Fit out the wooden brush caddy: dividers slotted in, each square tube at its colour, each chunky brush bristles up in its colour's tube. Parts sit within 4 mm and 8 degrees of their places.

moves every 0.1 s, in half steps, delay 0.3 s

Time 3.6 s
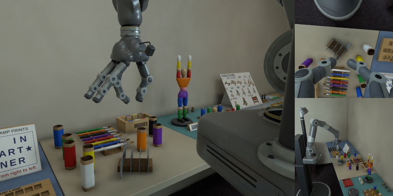C511 R487529410500600500418500443022t500472676i530625657m500517678r470625657e554407361

Rt500505499i500499501m500496499r500499501 B510499436
R503500501t500510497i500496503m500489496r500496503 B511499431
Rt500501500i500500499m500501500r500500499 B511499428
Rt500500501i500505496m500507502r500505496 B511499425
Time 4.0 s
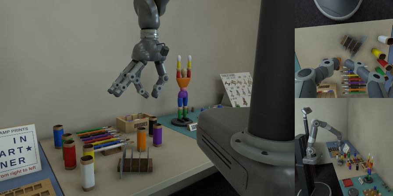C511 R502529428500600500409500458011t500479675i530625657m500513677r470625657e559407367

Ri500503497r500503497 B512499422
Ri500503497r500503497 B512499420
R501500502i500505496r500505496 B512499419
Ri500508492r500508492 B512499418
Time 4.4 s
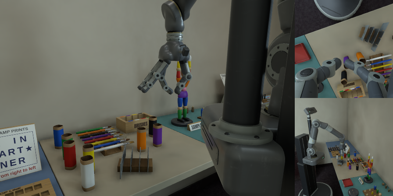C511 R526529447500600500402500479008t500482675i530620661m500513677r470620661e567407374

Ri500508493r500508493 B513499419
Ri500505496r500505496 B513499420
B512499421
Ri500501499r500501499 B511499423
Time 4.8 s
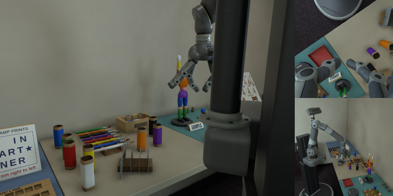C511 R557529461500600500400500505012t500481676i530621660m500516678r470621660e578407380

B511499426
B511499430
B510499434
B509499438
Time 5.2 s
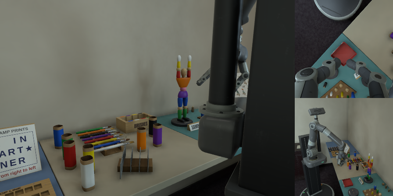C511 R585529466500600500403500526012t500481676i530625657m500516678r470625657e590407383

B508499443
B508499448
R498500501 B507499454
B506499461
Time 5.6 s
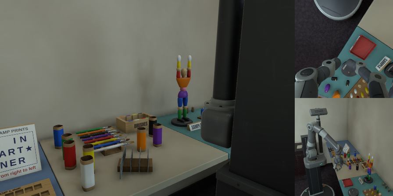C511 R613529465500600500411500546012t500481676i530625657m500516678r470625657e600407383

B505499468
B504500474
B503500481
R497498499 B501500488
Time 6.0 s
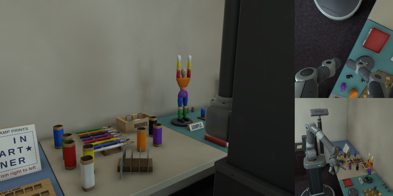C511 R632529461500600500419500558012t500481676i530625657m500516678r470625657e607407382

hold
R497500499 B501500502
B502500510
B503500518
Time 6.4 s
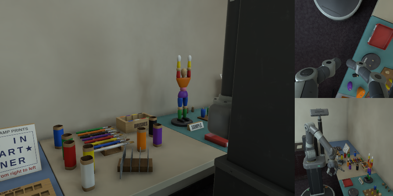C511 R639529459500600500422500563012t500481676i530625657m500516678r470625657e610407381

B504500525
R498498501 B506500531
B507500538
B508500544
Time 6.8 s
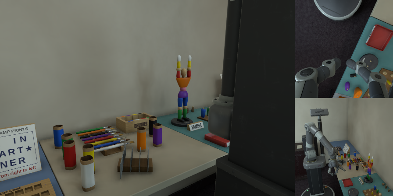C511 R636529461500600500420500560012t500481676i530625657m500516678r470625657e610407382

R497500499500498500500 B508500550
B510500555
R500500500 B511500560
B512500565
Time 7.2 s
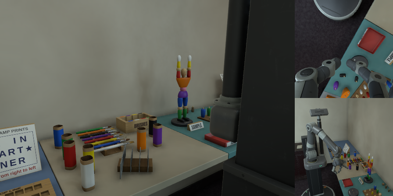C511 R625529469500600500413500550012t500481676i530625657m500516678r470625657e609407386

B512500570
B513501574
B514501577
B514501580
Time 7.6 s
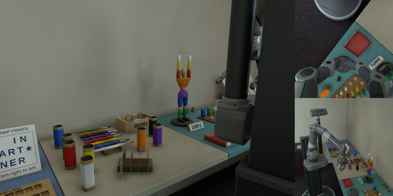C511 R606529477500600500405500532012t500481676i530625657m500516678r470625657e606407393

B514501582
R499500498 B515501583
B515501584
R500500500 B515501585
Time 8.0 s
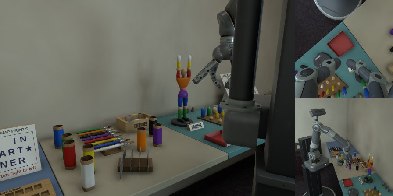C511 R581529483500600500400500509012t500481676i530625657m500516678r470625657e601407400

B515501584
B515501583
B515501582
B514501579
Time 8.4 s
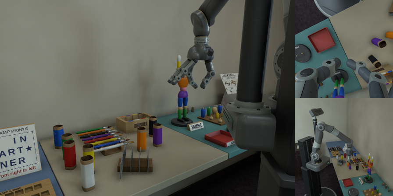C511 R553529482500600500401500483012t500481676i530625657m500516678r470625657e593407407

B514501576
B513501573
B512501569
B512501564
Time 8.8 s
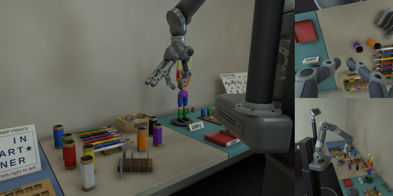C511 R527529474500600500408500460012t500481676i530625657m500516678r470625657e585407412

B511501559
R501500502 B510501554
B509501547
B507500541
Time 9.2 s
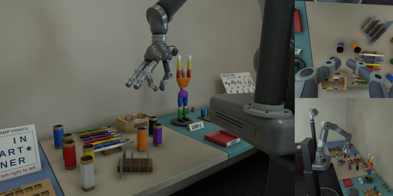C511 R508529463500600500419500442012t500481676i530625657m500516678r470625657e576407414

R501500502 B506500535
B505500529
R501500502 B504500522
B503500515
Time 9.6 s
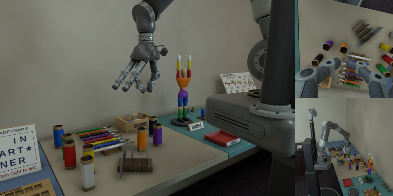C511 R496529453500600500428500431012t500481676i530625657m500516678r470625657e570407415

B502500508
R501500502
hold
hold
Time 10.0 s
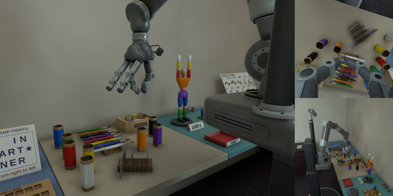C511 R491529449500600500432500427012t500481676i530625657m500516678r470625657e567407414

hold
R505504518
R510510538498498501500
R515526564
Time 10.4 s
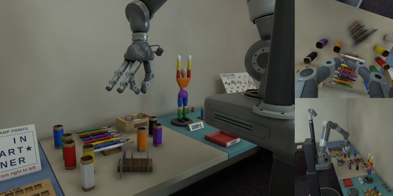C511 R491529449500600500432500426012t500481676i530625657m500516678r470625657e567407415

R520544582497496502500
R522558593496496505500
R522562597496496505500
R524564596498494504500
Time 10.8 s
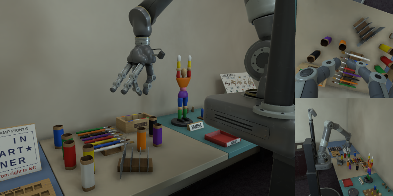C511 R494533459500600499433499426012t500481676i530625657m500516678r470625657e566408418

R523566595498494504500
R523566588498496504500
R520562580498496504500
R514550560
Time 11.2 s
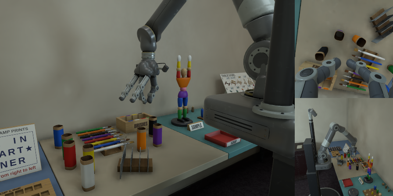C511 R499547481497600495436494423012t500481676i530625657m500516678r470625657e560414434

R509536537501498502500
R505518516
hold
hold
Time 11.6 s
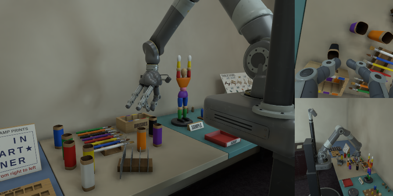C511 R502560496495600493439491422012t500481676i530625657m500516678r470625657e558423450

hold
hold
hold
R499514498500502500500
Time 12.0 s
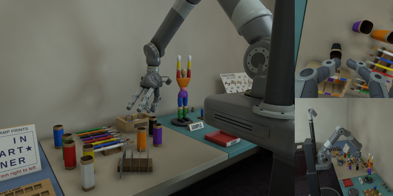C511 R503561497495600493439492421012t500481676i530625657m500516678r470625657e557425452

R497530499500504500500
R497540499
R500542500500502500500
R500536500
R500528500
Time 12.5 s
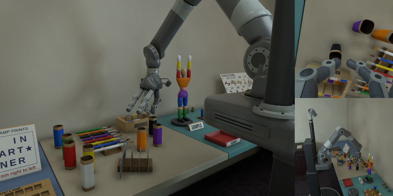C511 R502565497495600493438492422012t500481676i530625657m500516678r470625657e556426453

R500516500
hold
hold
Rt500499500m500497500
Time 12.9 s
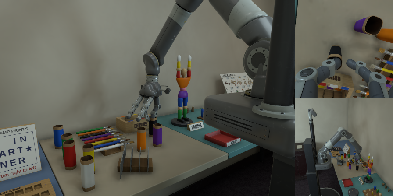C511 R502573497495600493437492423012t500481676i530625657m500516678r470625657e554430457

Rm500496500
hold
Rm500496500
Rm500496500
Rm500496500
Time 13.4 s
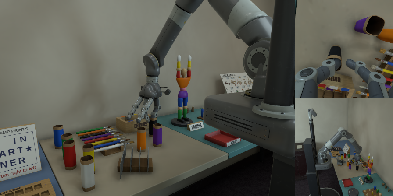C511 R502573497495600493437492423010t500481676i530625657m500514678r470625657e554430457

Rm500499500
Rt500504499i500498502m500496498r500498502
Rt500507498i500494505m500492496r500494505
Rt500508498i500493506m500490496r500493506
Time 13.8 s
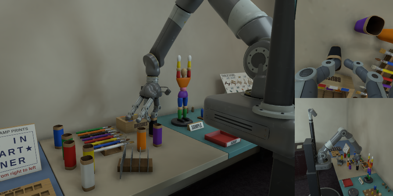C511 R502573497495600493437492423006t500480676i530625657m500509678r470625657e554430457

Rt500506498i500493506r500493506
Ri500492506r500492506
Rt500506498i500492506m500493497r500492506
Ri500492506r500492506
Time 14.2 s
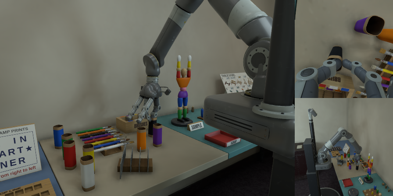C511 R502573497495600493437492423000t500483675i530621660m500505676r470621660e554430457

R500496500i500492505r500492505
R499480498i500494504m500492497r500494504
R500466496
R500476488i500496502r500496502
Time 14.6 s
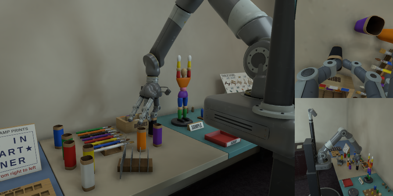C511 R502573497495600493437492423000t500484675i530612667m500505676r470612667e554430457

R498494485i500498501r500498501
R498504489i500498501r500498501
Ri500497501r500497501
hold
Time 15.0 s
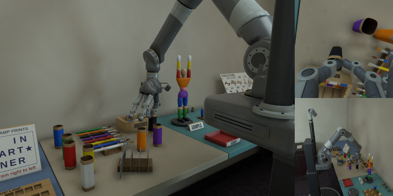C511 R502568496495600494437492423000t500484675i530605672m500505676r470605672e555427455

Ri500497501r500497501
Ri500496502r500496502
R502508492502500499500i500495502r500495502
R503518486503500498500
R503522486503500498500
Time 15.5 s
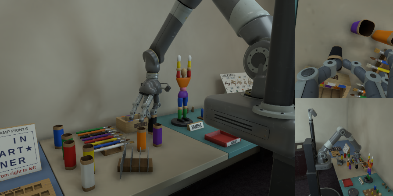C511 R502569495495600493437492423000t500484675i530600674m500505676r470600674e555427454

R504522491503500498500
R505514497
R502504499
hold
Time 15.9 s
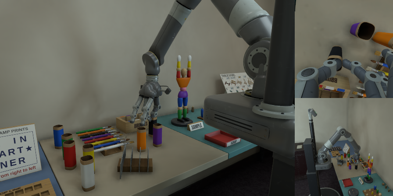C511 R502571493496600495437493423000t500484675i530595676m500505676r470595676e553428454

R500502500
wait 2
Rt500503499m500496498
Rt500501500m500499500
Rt500498500m500501500
Rt500497500m500503500
Rt500496500m500503500
hold
Rt500497500
